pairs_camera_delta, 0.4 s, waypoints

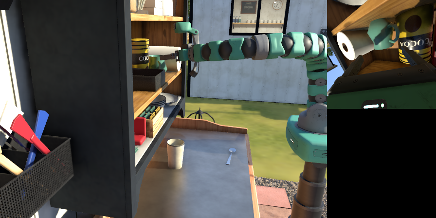R 37 -238 1247, -70 -5 71, -71 22 -67, 110. Camera 613, 0 -95 -31

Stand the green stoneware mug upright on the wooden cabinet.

position x=-66 y=-12 z=+52 rotation rx=+0.7 ry=-0.2 rz=+0.8 grip=-16
